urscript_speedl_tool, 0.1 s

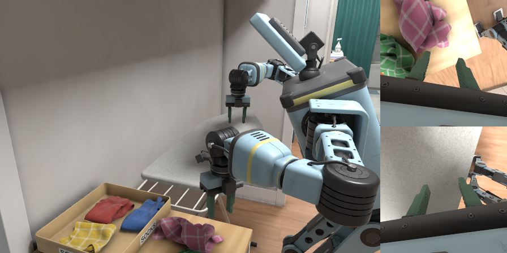R 220 454 1404, 0 100 0, 100 0 -4, 55. L 81 503 736, -1 100 1, 89 1 45, 50. Base. Camera 1466, 0 33 95, 100 1 0

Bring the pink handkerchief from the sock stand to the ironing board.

speedl(in_tool([0.000, 0.000, 0.000, 0.00, 0.00, 0.00]), a=5) # right
rq_move(128) # right
speedl(in_tool([-0.006, -0.001, 0.022, 0.01, 0.00, -0.74]), a=5) # left
rq_move(135) # left
set_base([0.000, 0.000, 0.00])
